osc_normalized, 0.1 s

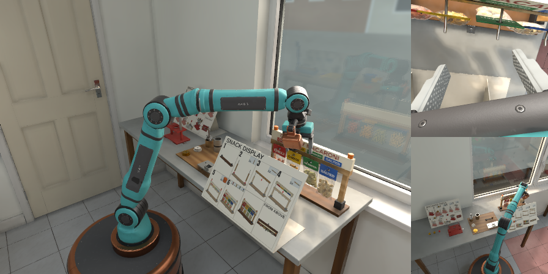R 763 -370 252, 20 2 -98, 64 -76 12, 82. Base. Camera 98 -1203 779, 27 87 -42, 95 -31 -2

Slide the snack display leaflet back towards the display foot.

[-0.028, 0.019, 0.043, -0.042, 0.046, 0.093, -0.50, 0.000, 0.000, 0.000]
